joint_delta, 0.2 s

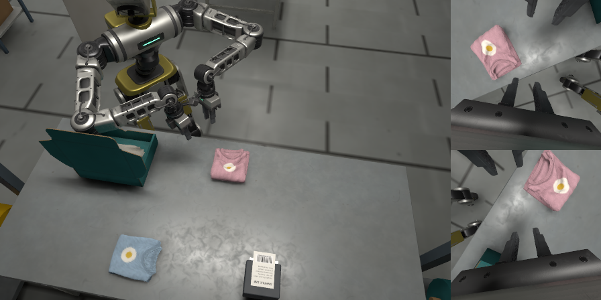R joints 81 35 -82 113 74 -87 -14, 429 -78 166, 21 10 -97, 98 2 21, 30. L joints 87 29 -89 111 76 -84 -4, 422 46 166, 22 -9 -97, -98 -6 -21, 31. Torso joints 427. Base. Camera 1108 -407 1207, -42 33 -84, 62 79 0

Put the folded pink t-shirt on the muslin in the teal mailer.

B500500506
